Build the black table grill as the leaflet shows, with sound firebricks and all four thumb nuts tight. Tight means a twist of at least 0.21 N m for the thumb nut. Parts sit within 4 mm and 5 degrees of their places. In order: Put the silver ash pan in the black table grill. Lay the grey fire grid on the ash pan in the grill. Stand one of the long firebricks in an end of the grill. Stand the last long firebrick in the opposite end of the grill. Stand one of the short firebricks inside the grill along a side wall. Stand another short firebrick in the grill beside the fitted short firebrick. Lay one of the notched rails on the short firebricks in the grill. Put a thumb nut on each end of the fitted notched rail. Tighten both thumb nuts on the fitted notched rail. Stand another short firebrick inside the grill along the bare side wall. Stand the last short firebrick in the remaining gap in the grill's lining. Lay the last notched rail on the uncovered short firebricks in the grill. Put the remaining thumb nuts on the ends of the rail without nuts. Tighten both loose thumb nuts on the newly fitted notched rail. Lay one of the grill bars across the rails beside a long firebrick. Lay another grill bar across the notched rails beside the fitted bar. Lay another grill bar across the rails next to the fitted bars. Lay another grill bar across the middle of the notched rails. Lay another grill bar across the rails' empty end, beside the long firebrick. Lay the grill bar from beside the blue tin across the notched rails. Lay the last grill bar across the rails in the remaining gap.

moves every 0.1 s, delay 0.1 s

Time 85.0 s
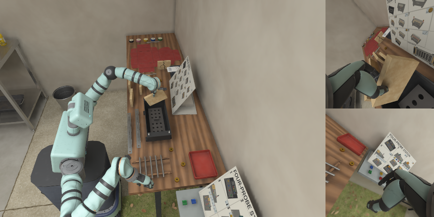C546 R482745354500600500598500478031t513509604i513569605m505537562e412724304 L486746524496600499515500401014t512474604i513448605m504448604e418696519

L500482498
L499482497t503472488i504520492m500507498
L499483498
L498489499t502473489i502520492
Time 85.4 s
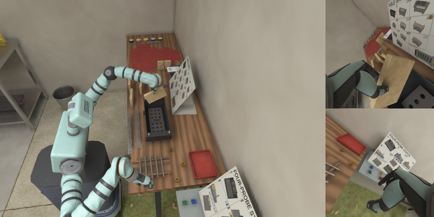C546 R482745354500600500598500478031t513509604i513569605m505537562e412724304 L486739523494600499515500401014t513474604i515448605m503448604e418694516

L498495499t501475490i497516493
Lt502478492i495513495m500508497
Lt504480493i496511496m500507497
L497497500t504483495i498510497m500506498
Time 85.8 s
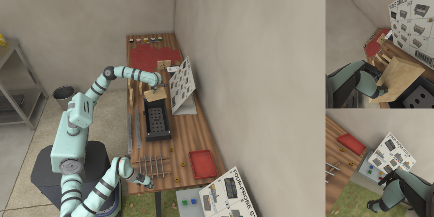C546 R482745354500600500598500478031t513509604i513569605m505537562e412724304 L486737522494600499515500401015t511475604i519449605m504447606e418694515

L491495499t504484495m500505498
L484494498
L481494498t502485495
L480495498
